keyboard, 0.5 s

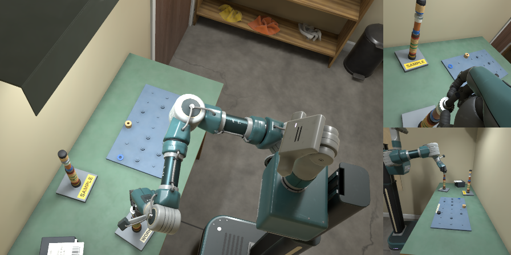R -76 1113 357, -23 97 -7, -32 -1 95, 12, tips 17 28 106, 18 65 108, 6 45 63, -10 43 56, -22 42 51. Camera 1332, 8 85 52, 100 -10 0

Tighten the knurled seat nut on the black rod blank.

> a1 f1 s1 q21 l1 z5 thumb -1 -10 3 index -1 12 4
